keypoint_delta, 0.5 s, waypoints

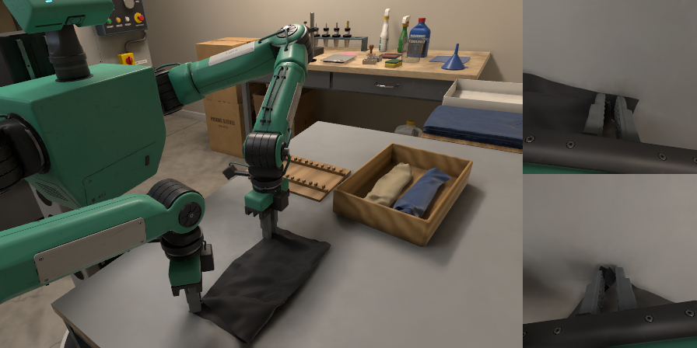R -154 495 439, -1 100 -1, -17 1 99, 16. L -11 498 636, 0 100 0, 57 0 82, 14. Base. Camera 514, -3 48 88, 100 6 0

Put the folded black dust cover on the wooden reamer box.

R500497500505501466495501534 L509500512517499528481499475 B500500500
